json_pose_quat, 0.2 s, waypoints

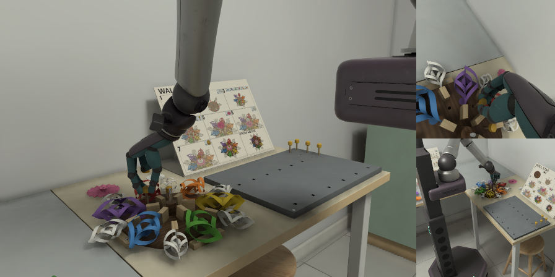R 543 236 56, 0 0 -100, 87 50 0, 7, tips 15 34 124, 24 57 126, 6 56 125, -10 43 56, -22 41 51. Base. Camera -92 581 339, 74 -62 -24, -65 -76 -3
{"arm": {"position": [0.543, 0.236, 0.056], "rotation": [0.001, -0.501, -0.865, 0.000], "gripper": 0.007, "thumb": [0.015, 0.034, 0.124], "index": [0.024, 0.057, 0.126], "middle": [0.006, 0.056, 0.125], "ring": [-0.010, 0.043, 0.056], "little": [-0.022, 0.041, 0.051]}, "base": [0.000, 0.000, 0.000]}

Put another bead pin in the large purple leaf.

{"arm": {"position": [0.543, 0.236, 0.050], "gripper": 0.000, "thumb": [0.018, 0.048, 0.119], "index": [0.022, 0.046, 0.122], "middle": [0.006, 0.052, 0.123], "little": [-0.021, 0.040, 0.052]}, "base": [0.000, -0.001, 0.000]}
